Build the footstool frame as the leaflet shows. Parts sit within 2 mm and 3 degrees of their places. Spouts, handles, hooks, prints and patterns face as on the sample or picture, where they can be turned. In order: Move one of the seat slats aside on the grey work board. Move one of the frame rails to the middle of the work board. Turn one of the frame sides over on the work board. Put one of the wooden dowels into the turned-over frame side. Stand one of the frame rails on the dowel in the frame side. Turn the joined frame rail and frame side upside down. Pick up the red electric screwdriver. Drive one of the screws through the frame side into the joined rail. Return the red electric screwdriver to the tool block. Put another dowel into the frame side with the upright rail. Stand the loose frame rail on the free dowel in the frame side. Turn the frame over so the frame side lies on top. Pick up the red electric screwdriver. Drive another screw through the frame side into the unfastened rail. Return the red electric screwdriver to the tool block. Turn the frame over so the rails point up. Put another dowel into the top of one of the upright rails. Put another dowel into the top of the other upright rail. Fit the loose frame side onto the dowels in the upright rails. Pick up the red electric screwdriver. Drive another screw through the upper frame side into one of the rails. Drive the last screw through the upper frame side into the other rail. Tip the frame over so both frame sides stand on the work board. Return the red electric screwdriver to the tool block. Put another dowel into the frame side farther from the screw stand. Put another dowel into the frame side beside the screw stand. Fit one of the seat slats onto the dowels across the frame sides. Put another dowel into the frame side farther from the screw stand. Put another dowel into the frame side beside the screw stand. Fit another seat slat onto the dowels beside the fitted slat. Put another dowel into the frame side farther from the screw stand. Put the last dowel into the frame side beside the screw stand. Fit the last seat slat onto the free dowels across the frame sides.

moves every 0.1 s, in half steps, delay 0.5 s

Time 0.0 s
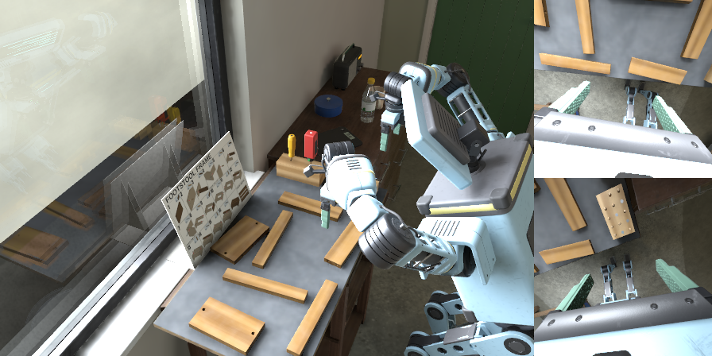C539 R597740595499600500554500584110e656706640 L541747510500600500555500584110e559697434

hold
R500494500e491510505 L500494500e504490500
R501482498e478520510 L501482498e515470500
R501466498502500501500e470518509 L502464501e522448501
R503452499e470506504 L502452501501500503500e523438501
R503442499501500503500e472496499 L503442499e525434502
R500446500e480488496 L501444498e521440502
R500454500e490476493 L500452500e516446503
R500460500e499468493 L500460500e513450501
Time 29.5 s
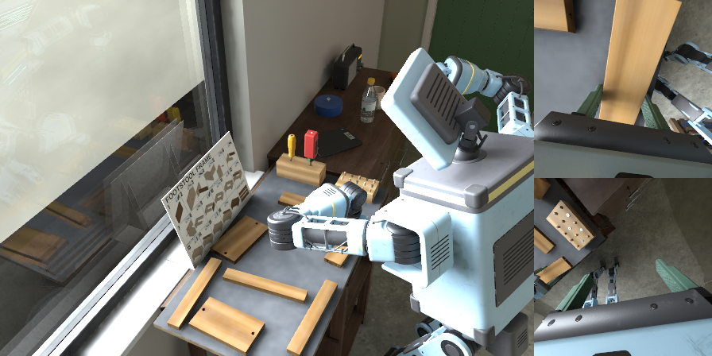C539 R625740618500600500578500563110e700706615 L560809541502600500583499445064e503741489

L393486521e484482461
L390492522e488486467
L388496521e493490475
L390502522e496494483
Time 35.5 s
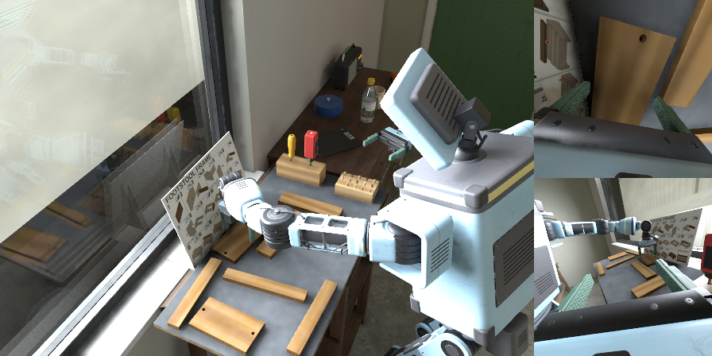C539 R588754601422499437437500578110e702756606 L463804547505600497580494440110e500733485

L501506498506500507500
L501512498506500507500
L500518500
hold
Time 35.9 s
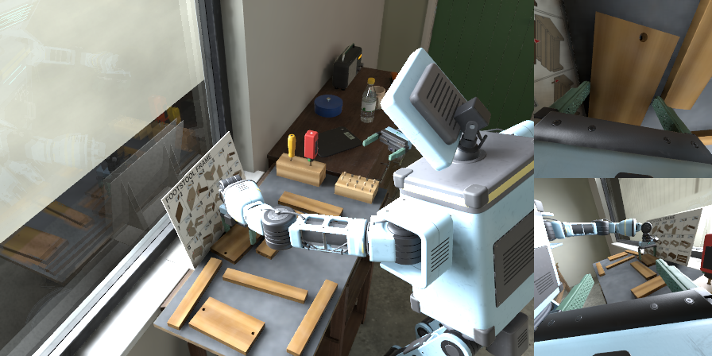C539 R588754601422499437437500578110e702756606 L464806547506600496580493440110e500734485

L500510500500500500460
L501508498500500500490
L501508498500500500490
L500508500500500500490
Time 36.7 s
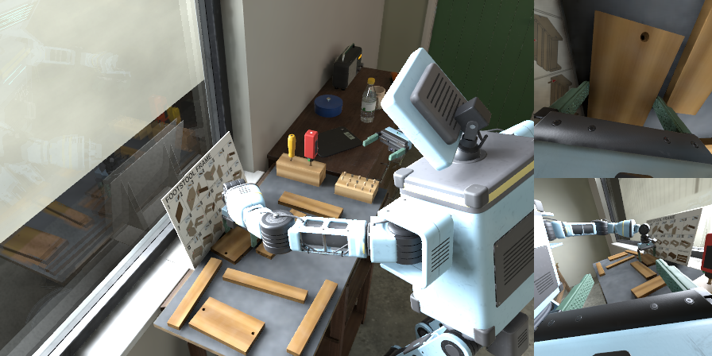C539 R588754601422499437437500578110e702756606 L464808546501600500580499440110e498734480

R490500493e493510497 L499496497
R478500481e483522495 L501482498
R457498464e466536492 L511456505503500497500
R442498453e453536493 L530438511508502491500
R434500445 L556432518516504479500
R435500448 L578436525524506469500
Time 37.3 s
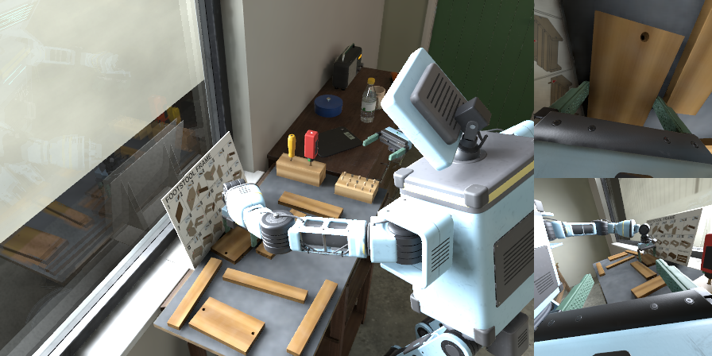C539 R588754601422499437437500578110e702756606 L465808547501600500580499440109e498734481

R451502461 L592444529528508466500
R471500476 L598446532530508465500
R490500489 L599446532531506463500e495506465
R499500497 L599448532533506464500e497508466
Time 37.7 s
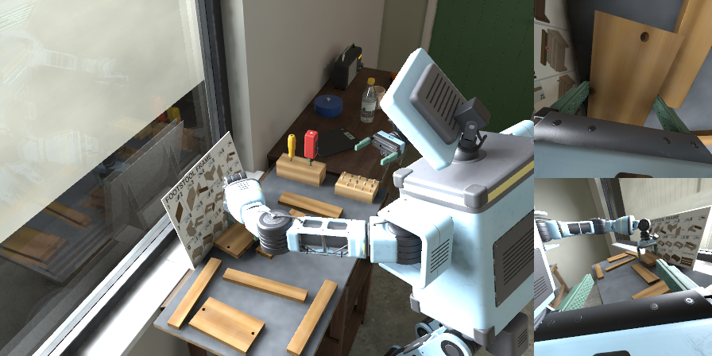C539 R578754593423499437437500577110e695763605 L469798548506600504579498439109e497731477

L601446533533506464500e499514471
L599448532533506464500e501520477
L599450532535506465500e504526482
L600448531535506465500e505530485
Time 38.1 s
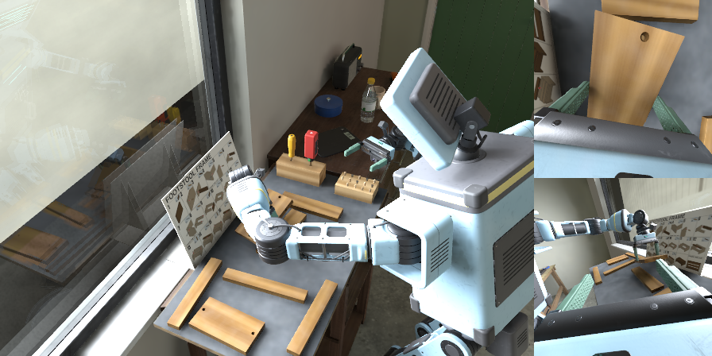C539 R568754586423499437437500577110e686766605 L488786554530592524575492434109e495730469

L600448531535506465500e507534490
L599450532535504465500e509538495
L598446532534502467500e511542500
L598446532536502468500e515548506
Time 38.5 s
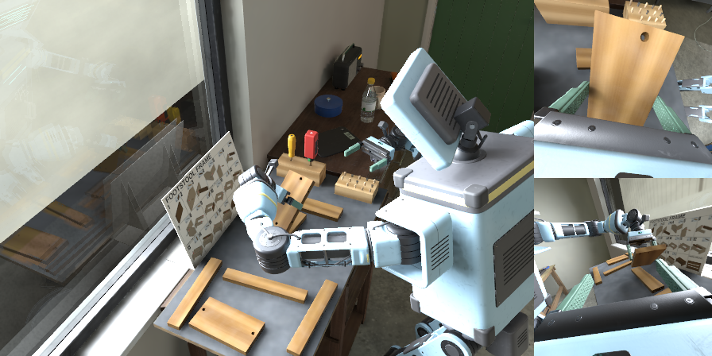C539 R568754586422499437437500578110e686766605 L510775561553573543570490429109e495733463

L598448532536504468500e517554516
L596448531534502467500e523556523
L586456529528500471500
L569462526524500480500
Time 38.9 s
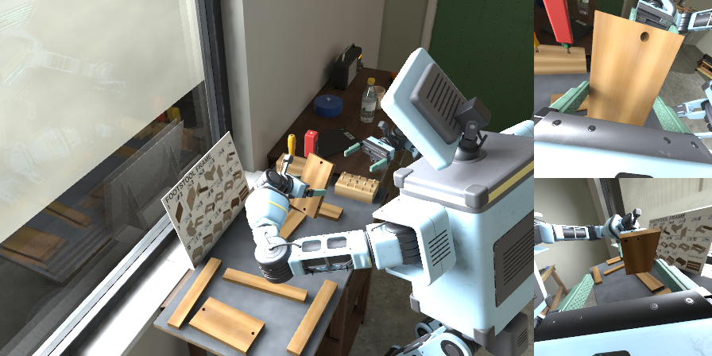C539 R568754586422499437437500578110e686766605 L531764568570545556565492425109e496740461

L550478520516502487500
L531486514508500491500
L515494506
hold
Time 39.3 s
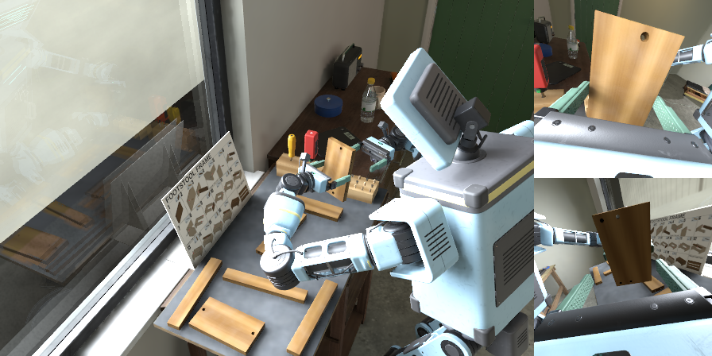C539 R568754586422499437437500578110e686766605 L551753575577513562563497422109e500751464

hold
B500500501
B500501508
B500503522
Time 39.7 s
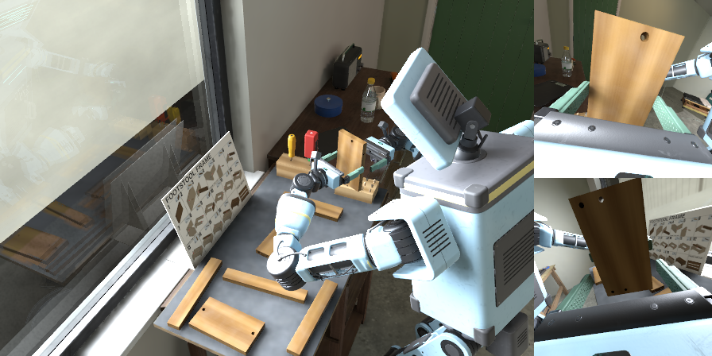C539 R568754586422499437437500578110e686766605 L561748579578499563563499422109e505758469

B501506538
B501508552
B501509562
B501510569
B501510570
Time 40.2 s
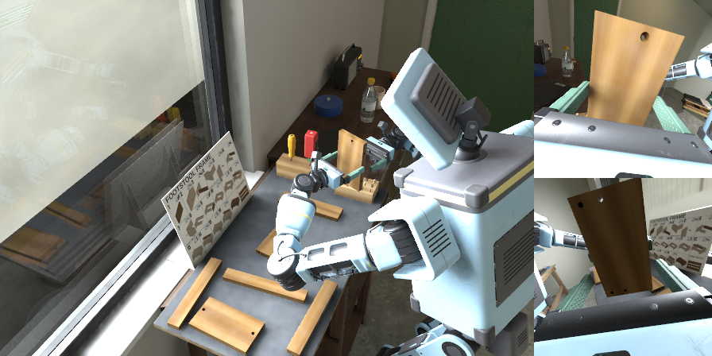C539 R568754585423499436436500577110e685766605 L560748578577500564564499423109e505759468

B501510569
B501509562
B501508552
B501506539
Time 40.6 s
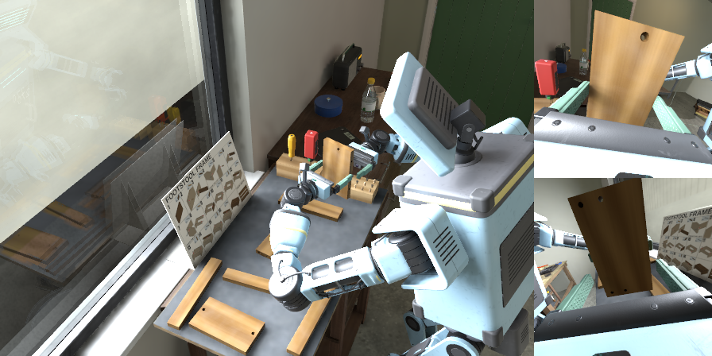C539 R552754573433499426426500567110e665766610 L545748565567500574574499433109e507759448

B500504525
hold
hold
hold
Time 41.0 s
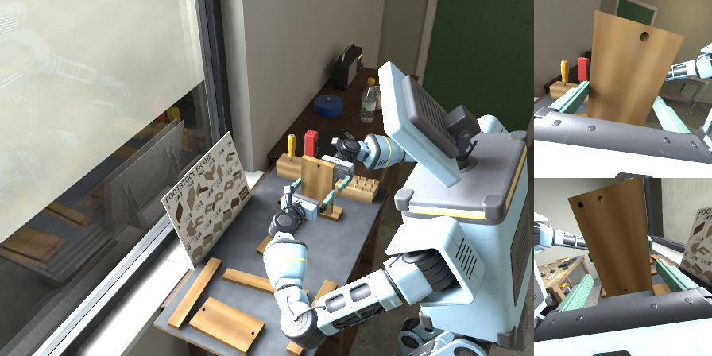C539 R533754552450499414414500550110e636766611 L528748543551500586586499449109e514759421

hold
hold
hold
hold
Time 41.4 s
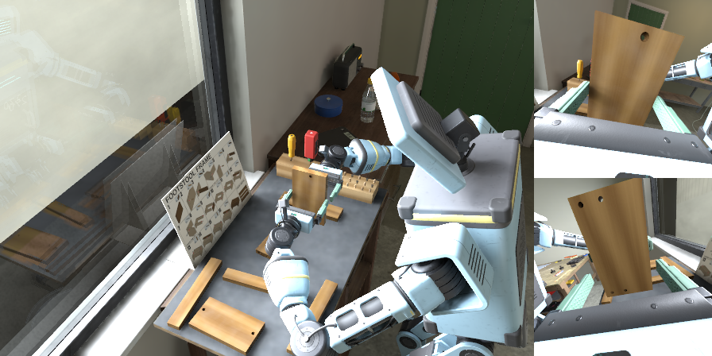C539 R526754542457499410410500543110e625766610 L522748533543500590590499457109e519759410

R501500498
R496504483501506498500
R494508469501512498500
R492506468501510498500
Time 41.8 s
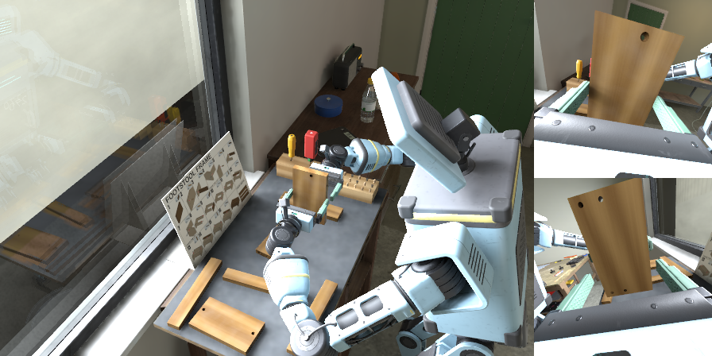C539 R527754543457499410410500543110e625766610 L523748533544500590590499456109e518759411

R491502476500506500500
R492500488
R493500495
R496500500
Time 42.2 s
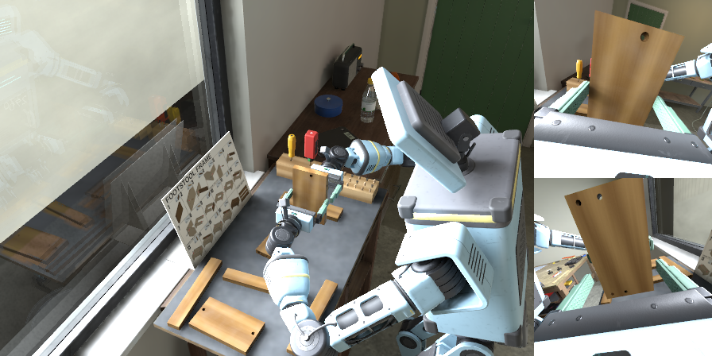C539 R526754541454500411411500546110e625766610 L523748533544500590590499456109e518759410

R496500500
R496500498500496500500
R495498496500492500500
R494498493500492500500
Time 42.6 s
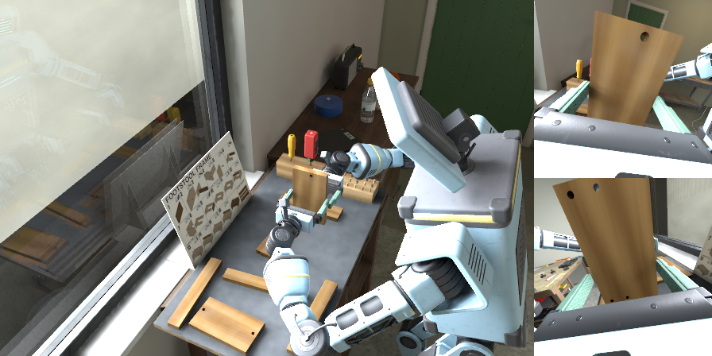C539 R524755536451500413413500549110e624767609 L523748533544500590590499456109e518759410

R495500491500494500500
hold
R501500498
hold
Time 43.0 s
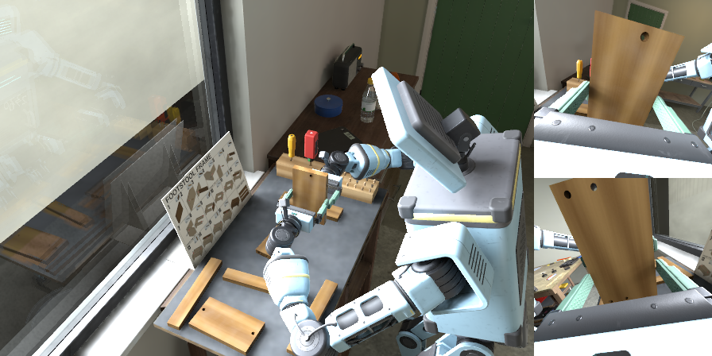C539 R524755536453500412412500547110e623767608 L523748533544500590590499456109e518759410

R502500501500500500460
R500500500500500500460
R500500500500502500460
hold
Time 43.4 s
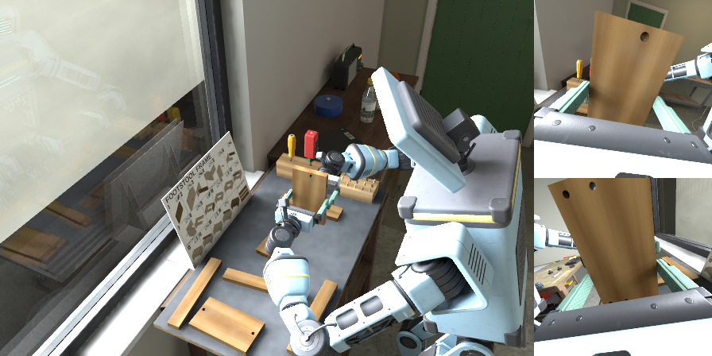C539 R523755535456500410410500544110e620768607 L523748533544500590590499456109e518759410

hold
R500500500500500500500
hold
hold
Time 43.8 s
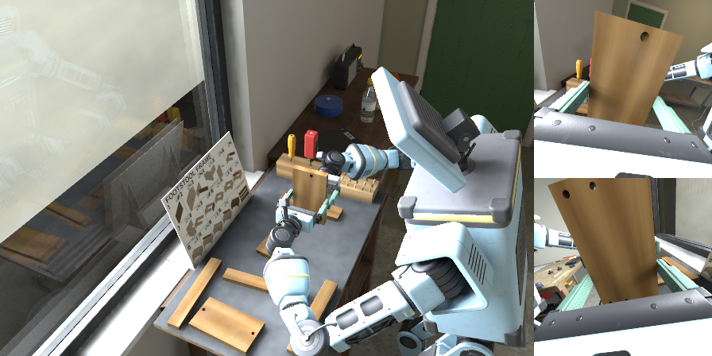C539 R523755535456500410410500544109e620767607 L523748533544500590590499456109e518759410

L500500500500500500510
hold
R502500505 L498500495
R509502515503500499500 L493500486
R514512523511500494500e516472524 L483502469
R518528530527500488500 L472508449497498503500
R517540521541500481500 L477532442486500507500
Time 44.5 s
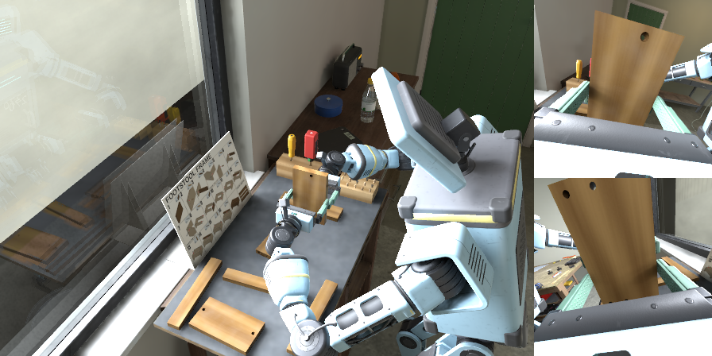C539 R523755535456500410410500544109e620768607 L523748533544500590590499456110e518759411

R517550512551500474500 L485560445473500512500
R514556508556500472500 L491584450464500517460e497456457
R512558507558500473500 L495596456458500521500
R513556506558500473500 L498602460455500522500
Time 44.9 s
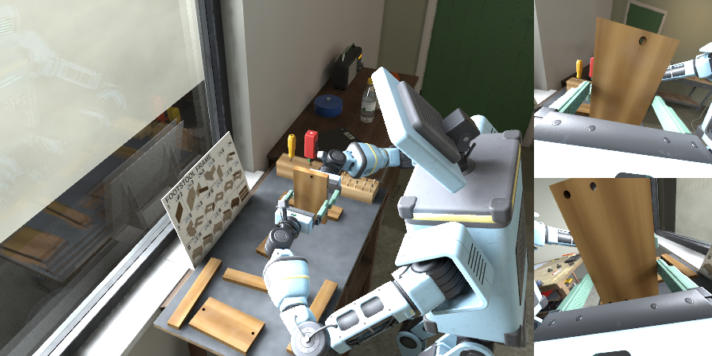C539 R525756537456505410410501544109e622765610 L521748531544500590590499456110e519759408

R513554506556500472500 L499602462455500522500
R513552506555500474500 L499594467461500520500
R514552508556500472500e430458476 L499584473469498517500e491482500
R514554508556500472500e425462467 L500564480477498512500
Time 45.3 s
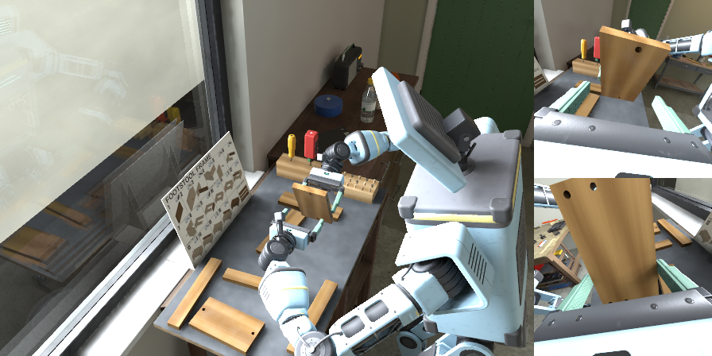C539 R528767540460543419410501544109e620750617 L518760519543519588590499457103e520753398

R514556508558500473500e421470455 L500542489489500506500
R512556507552498475500e427482448 L502524496495502502500
R510556507545498478500e437494449
R509550504531500485500e456504461 L500502500
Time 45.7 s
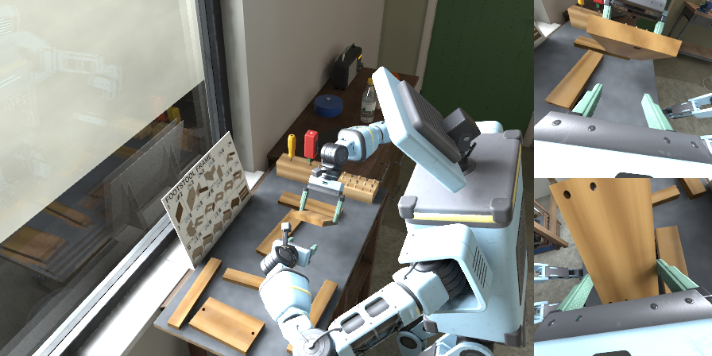C539 R531780542473580447410500545109e608739616 L518781511537551577590500457070e519747395

R506536502517500492500
R502520501
hold
R501500498
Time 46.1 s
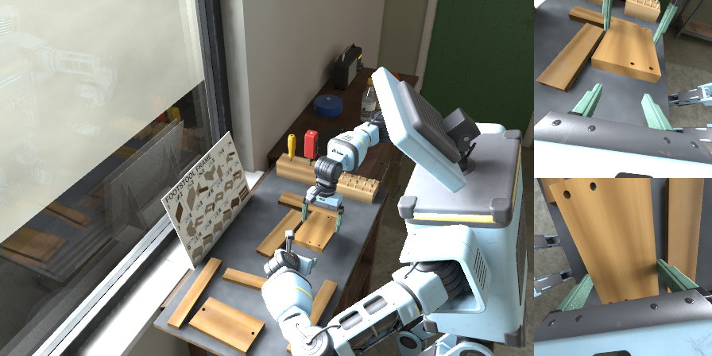C539 R533792543492599485410499544109e592733607 L518792508534561571590500457070e518745396

hold
hold
hold
hold
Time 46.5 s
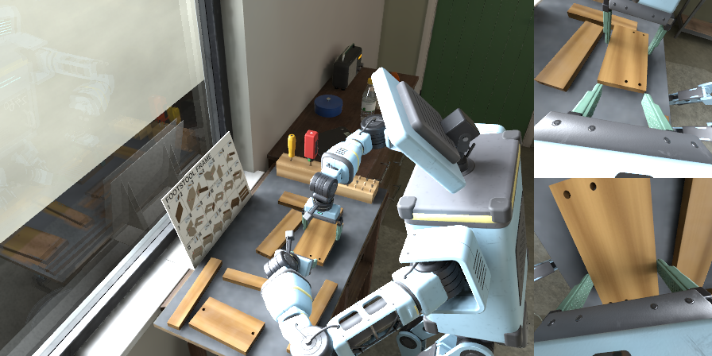C539 R535800544500600501410499544109e585734601 L518792508534562571590500457070e518746396

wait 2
L510502517
L520506535502500501500
R500506500498500499500 L528512556
R498514499496500500500 L533520569
R499520497 L533530569
R500520500 L530538561e492522558
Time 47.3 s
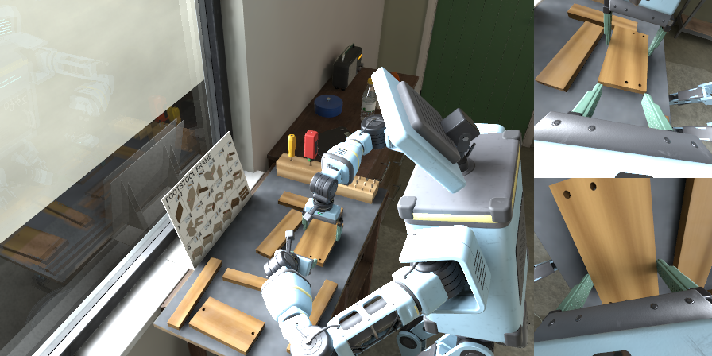C539 R535801544500600500410500544109e586734601 L518792509534562571590500457070e518746396

R501518498 L522542545e498520545
R500514500 L513540525
R500508500 L505530509
R501502498500500500510 L501520503
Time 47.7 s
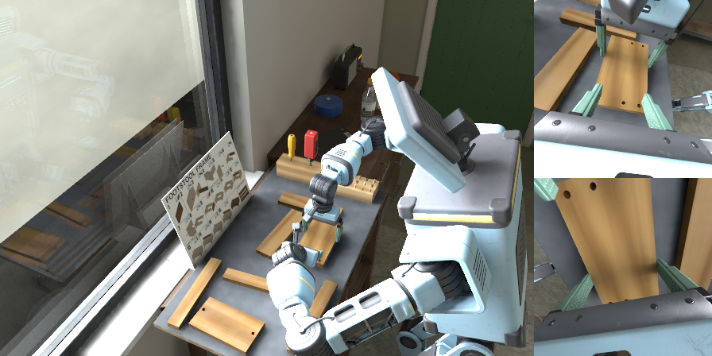C539 R535803544500600499410500544109e586735601 L524795521534561571590500457070e516749405

hold
R500500500 L500518496
R502496505
R506492511
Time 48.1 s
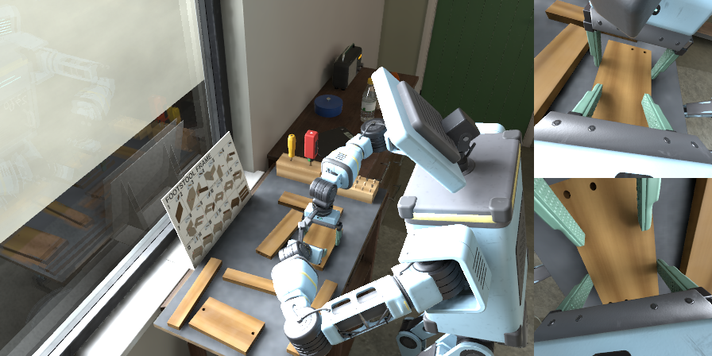C539 R535807544500600499410500544109e586737601 L528803530534561572590500457070e515754415

R510486522
R514480532
R514470537
R515474535
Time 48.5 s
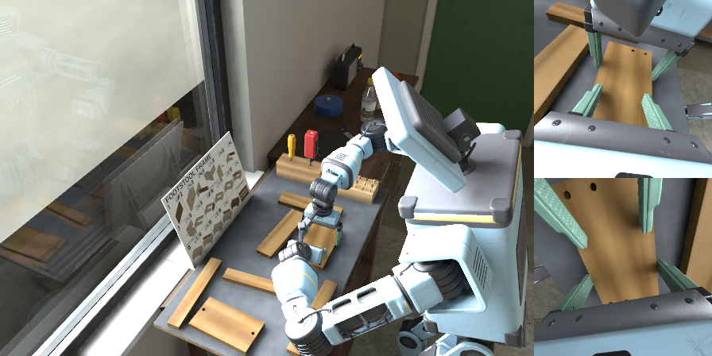C539 R535807544500600499410500544110e586738600 L528803530535559573590500457070e516755415

R509484524
hold
hold
hold
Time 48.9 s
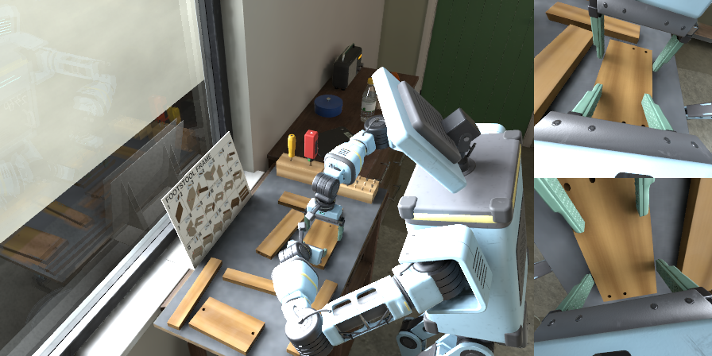C539 R537804549499600499410500544110e589736604 L528803530535559573590500457070e516755415

hold
hold
R497502503
hold
